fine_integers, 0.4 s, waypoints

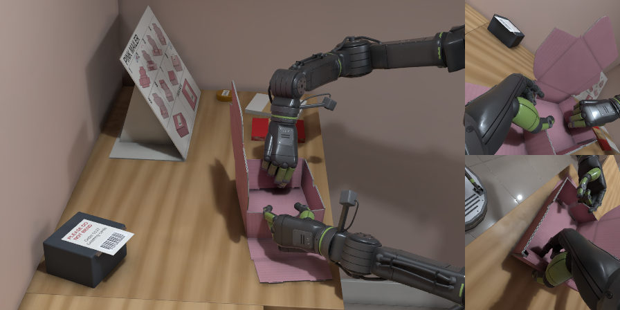R 521 -106 28, 14 -27 -95, 1 96 -27, 22, tips 15 19 125, 16 62 123, 6 50 68, -10 43 56, -22 42 51. L 538 89 72, 5 -98 -17, -100 -6 3, 28, tips 16 -17 124, 15 -76 125, 6 -43 74, -10 -41 66, -22 -39 59. Base. Camera 748 1318 872, -7 -87 -48, -100 7 3
52080,-10594,2805,-177,29686,-4083,2156,1455,1915,12453,1628,6168,12349,596,4973,6791,-1031,4303,5602,-2219,4209,5143,53811,8890,7215,13931,-12840,11392,2789,1577,-1694,12434,1518,-7632,12527,643,-4335,7427,-979,-4061,6575,-2156,-3934,5949,0,0,0

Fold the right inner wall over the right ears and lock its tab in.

52284,-10834,2799,-175,29689,-4080,0,1767,4681,11737,1914,4340,11772,600,4436,7015,-1022,4098,6163,-2095,4012,5564,53758,8834,6806,13986,-12787,11263,3168,1085,-1426,12425,1334,-7893,12521,643,-4343,7475,-982,-4060,6496,-2110,-3940,5863,-4,7,1
